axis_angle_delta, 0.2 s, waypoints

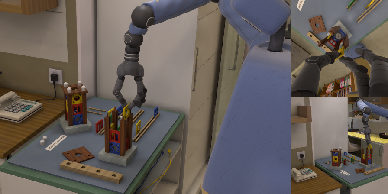R 628 -60 254, -7 20 -98, -55 -82 -13, 22, tips 0 -12 176, 15 57 178, -15 8 177. Base. Camera -287 1128 930, 52 -75 -39, -81 -58 4

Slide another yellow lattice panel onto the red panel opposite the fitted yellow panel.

position: 0.0 0.2 0.0; rotation: 0.92 0.38 0.13 0.5; gripper: 0.7; thumb: 0.0 0.3 -0.1; index: 0.0 0.0 0.0; middle: 0.0 -0.4 -0.2
